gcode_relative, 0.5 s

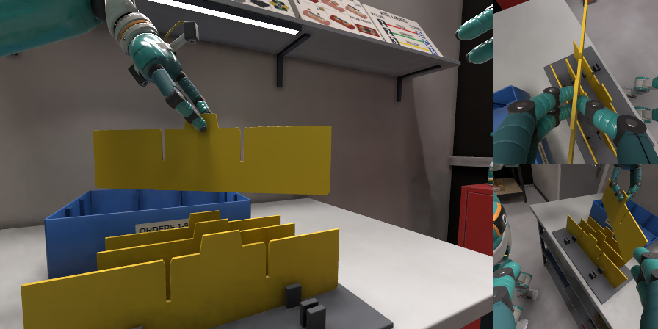R 377 -111 318, -3 85 -52, 97 16 20, 126, tips 0 -75 146, 12 74 147, -12 74 147. L 504 213 277, 18 -56 -81, -97 -22 -6, 0, tips 0 7 144, 12 -7 146, -12 -7 146. Base. Camera 194 30 236, 94 32 -7, 33 -95 0

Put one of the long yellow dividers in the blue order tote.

M100 (base) 4.0 56.3 -5.1
